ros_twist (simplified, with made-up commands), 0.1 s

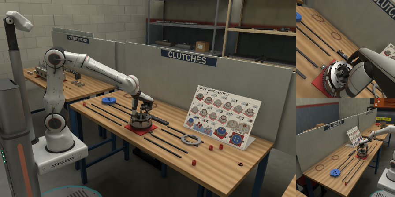R 544 -171 94, 0 1 -100, 98 20 1, 77, tips 21 0 176, 21 134 178, 9 63 92, -14 59 82, -31 59 74. Base. Camera -361 -1243 755, 62 69 -36, 75 -66 2

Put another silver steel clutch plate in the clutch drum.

twist: {linear: {x: 0.000, y: 0.000, z: 0.000}, angular: {x: 0.00, y: 0.00, z: 0.00}}
gripper: {position: 0.062}
thumb: {thumb_x: 0.004, thumb_y: -0.050, thumb_z: 0.003}
index: {index_x: -0.002, index_y: 0.039, index_z: 0.000}
middle: {middle_x: 0.000, middle_y: 0.000, middle_z: 0.000}
ring: {ring_x: 0.000, ring_y: 0.000, ring_z: 0.000}
little: {little_x: 0.000, little_y: 0.000, little_z: 0.000}
cmd_vel: {linear: {x: 0.000, y: 0.000}, angular: {z: 0.00}}
